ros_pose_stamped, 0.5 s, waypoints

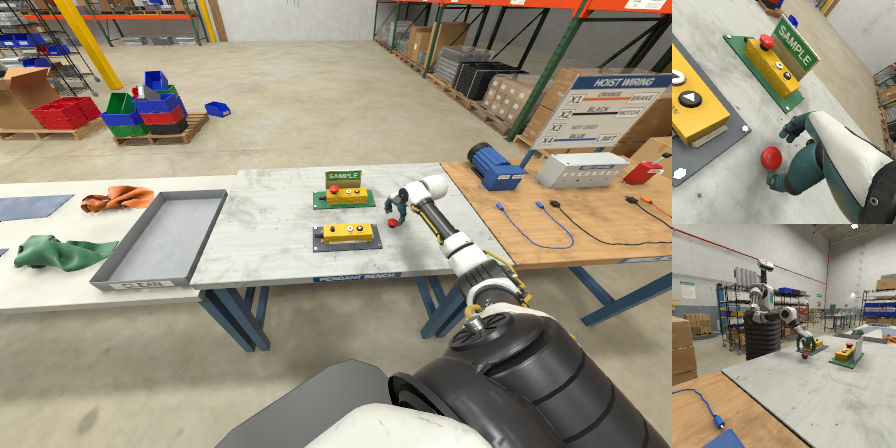R 494 -555 55, 0 0 -100, 99 -11 0, 58, tips 15 10 124, 23 83 126, 6 83 125, -10 40 66, -21 39 59. Base. Head -30 45. Camera 64 -47 648, 61 -35 -71, -50 -87 0
pose: {position: {x: 0.4945, y: -0.5547, z: 0.0554}, orientation: {x: -0.746, y: -0.665, z: 0.002, w: 0.002}}
gripper: {position: 0.0578}
thumb: {thumb_x: 0.0153, thumb_y: 0.0101, thumb_z: 0.1243}
index: {index_x: 0.0233, index_y: 0.0826, index_z: 0.1255}
middle: {middle_x: 0.0062, middle_y: 0.0831, middle_z: 0.1254}
ring: {ring_x: -0.0098, ring_y: 0.0402, ring_z: 0.0659}
little: {little_x: -0.0212, little_y: 0.0387, little_z: 0.0592}
base: {forward: 0.0000, left: 0.0000, turn_left: 0.000}
head: {pan: -0.524, tilt: 0.786}

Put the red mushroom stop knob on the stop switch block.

pose: {position: {x: 0.4951, y: -0.5548, z: 0.0430}, orientation: {x: -0.747, y: -0.665, z: 0.001, w: 0.002}}
gripper: {position: 0.0464}
thumb: {thumb_x: 0.0153, thumb_y: 0.0161, thumb_z: 0.1243}
index: {index_x: 0.0233, index_y: 0.0796, index_z: 0.1255}
middle: {middle_x: 0.0062, middle_y: 0.0796, middle_z: 0.1253}
ring: {ring_x: -0.0098, ring_y: 0.0402, ring_z: 0.0654}
little: {little_x: -0.0207, little_y: 0.0396, little_z: 0.0592}
base: {forward: 0.0004, left: 0.0005, turn_left: -0.001}
head: {pan: -0.521, tilt: 0.786}
